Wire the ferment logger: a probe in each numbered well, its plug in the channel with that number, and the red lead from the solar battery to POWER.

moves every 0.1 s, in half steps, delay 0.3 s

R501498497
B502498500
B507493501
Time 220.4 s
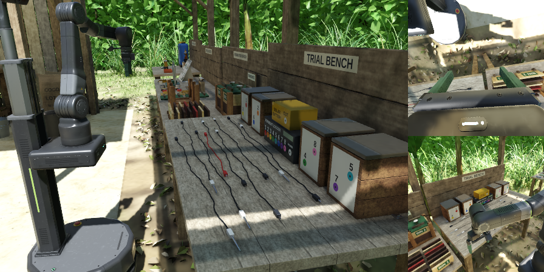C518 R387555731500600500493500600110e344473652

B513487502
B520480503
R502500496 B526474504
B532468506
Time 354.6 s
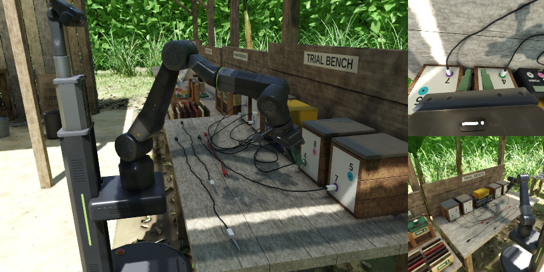C518 R569603495540591515464500593023e477517537

R434502622500470500500
R434502622501470502500
R436502621501470502500
R436502621500470500500
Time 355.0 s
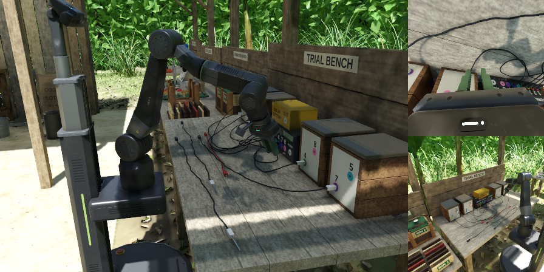C518 R555604522535591523444501583023e464508548

R436502621500468500500
R433502620501468502500
R435502619501470502500
R436502621503470501500
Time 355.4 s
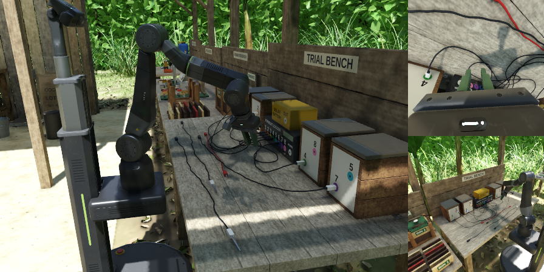C518 R540605548529591530427501568023e451502558

R436502621503470501500
R435502619500470500500
R435500619500470500500
R436500621503470501500
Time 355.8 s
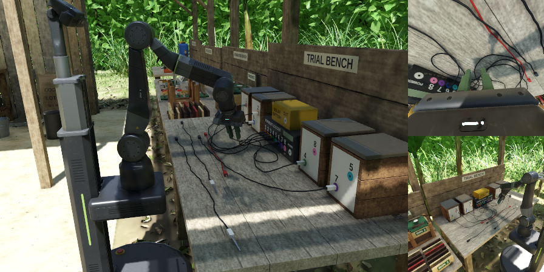C518 R526605574521591537413500550023e439500564

R436502621503472501500
R436502621501470502500
R436502621501470502500
R438504620502470499500
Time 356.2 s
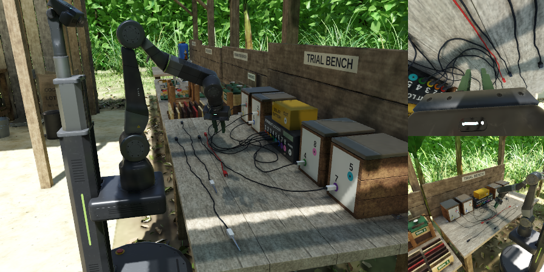C518 R512606599513591540404500529023e430499566

R437502615502470499500
R441506609501474502500
R453520590501478502500
R468530565503484501500
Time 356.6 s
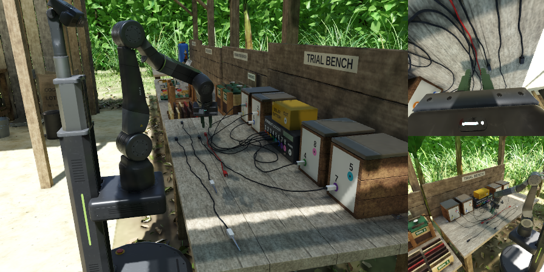C518 R497607625504591542400501507023e427499567

R483530535503492501500
R494524513
R499514503
hold
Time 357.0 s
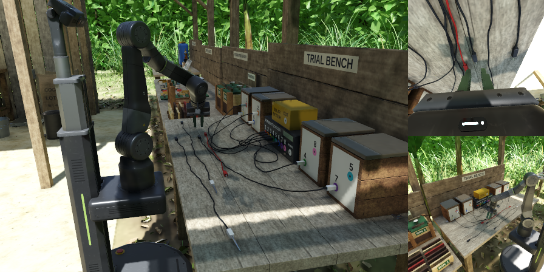C518 R488612642497591542400500493023e431499573

hold
hold
hold
hold
R502500499
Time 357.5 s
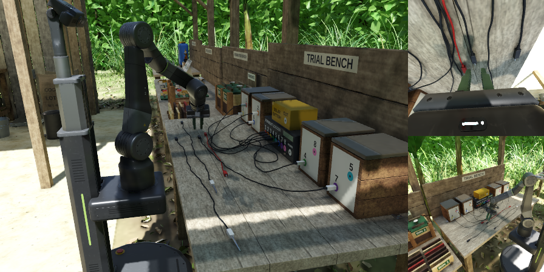C518 R488614642497591542400500492023e433500576

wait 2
R501500497
R501506497500498500500
R502512499500494500500
R503524498500490500500
R503534498500490500500
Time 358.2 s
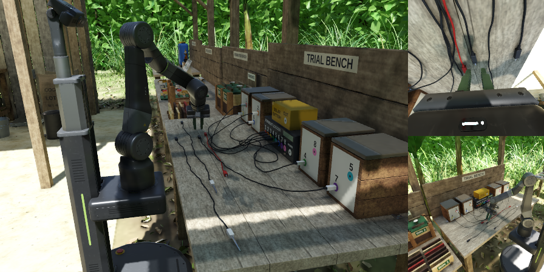C518 R488614642497591542400500492023e433500576

R503538498500492500500
R502534499
R499524498500498500500
R499514498
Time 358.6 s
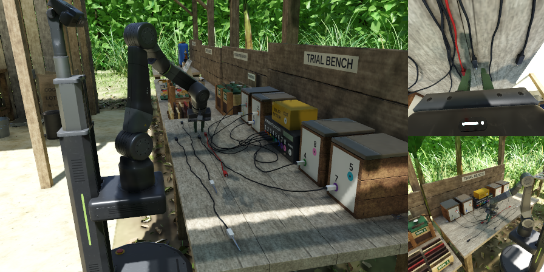C518 R489620642494591542401500486023e437501580

R500508500
R500502500
hold
R499498498500500500477
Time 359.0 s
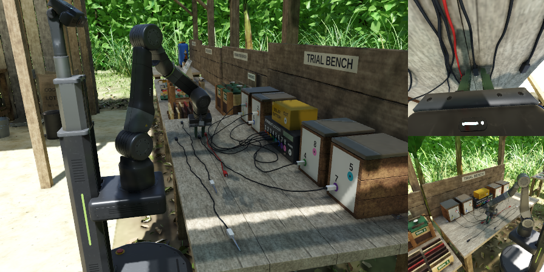C518 R489625642493591542401500484023e441502584

hold
hold
hold
hold
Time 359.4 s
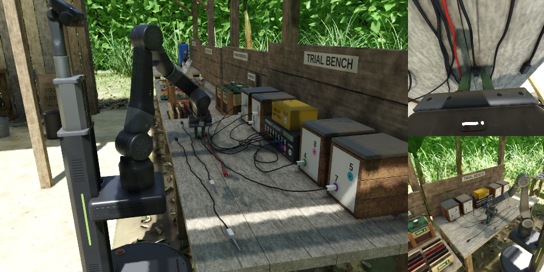C518 R489626642493591542401500484023e442502584

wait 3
R501488497
R500476493
R502456487500502500500
R509440479500506500500
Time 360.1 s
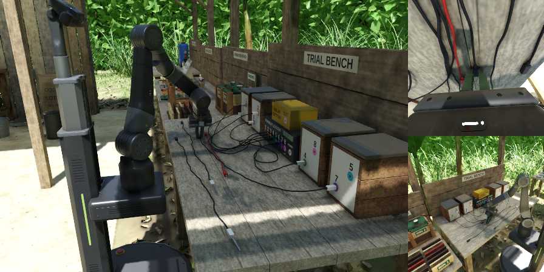C518 R489626642493591542401500484012e442502584

R526430462500516500500
R548432444500530500500
R572448428500546500500
R585466416500556500500
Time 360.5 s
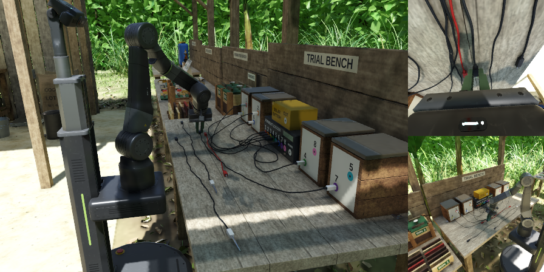C518 R490617640494591542401500486012e436500578

R590480413500560500500
R592488412499562498500
R594494411497562499500
R593498409497562499500
